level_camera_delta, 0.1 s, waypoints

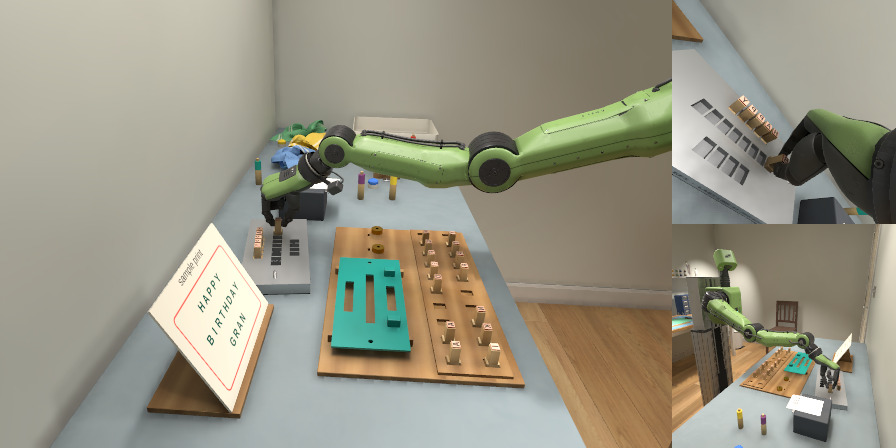R -113 429 926, -10 94 32, -99 -9 -5, 1, tips 16 36 124, 17 58 126, 7 45 63, -10 43 55. Base. Camera 482, 1 42 91, 100 -3 0

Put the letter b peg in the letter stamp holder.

R500507500501499500499t502513495i502486494m500500500r500499501 B500500499
